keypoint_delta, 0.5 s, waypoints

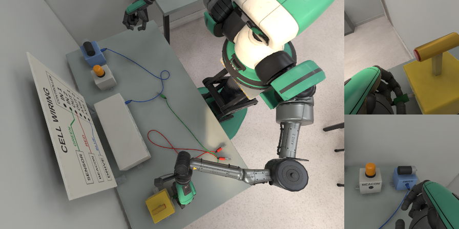R -169 604 612, -5 93 -37, -99 -1 11, 8, tips 17 31 107, 18 63 108, 6 43 74, -10 40 66, -21 39 60. L 12 781 -105, -31 94 -16, -46 0 89, 0, tips 16 -36 105, 19 -58 107, 6 -45 63, -10 -43 56, -22 -42 51. Base. Camera 814, 0 95 32, 100 0 0

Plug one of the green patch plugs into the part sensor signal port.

R498501499505500499496500500t500501499i500500500m500500500r500500500l500500500 L482501491501500496497500504t505481488i504519487m500500501r500501500l501500501 B500500500
